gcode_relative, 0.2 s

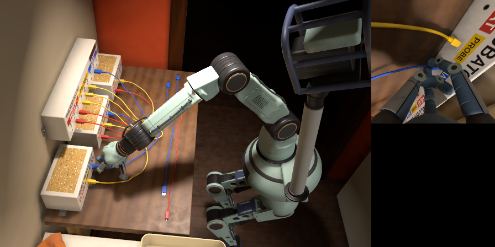R 615 203 36, 60 -3 -80, 80 -2 60, 20, tips 0 28 103, 9 -9 143, -10 -8 143. Base. Camera 347 938 1129, -2 -67 -74, -100 -5 7

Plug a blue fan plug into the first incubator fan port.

G91 G1 X0.0 Y0.0 Z0.0 A0.0 B0.0 C0.0 S30.0
M100 (index) -4.4 -10.6 -3.7
M100 (middle) 3.6 -9.3 -1.9
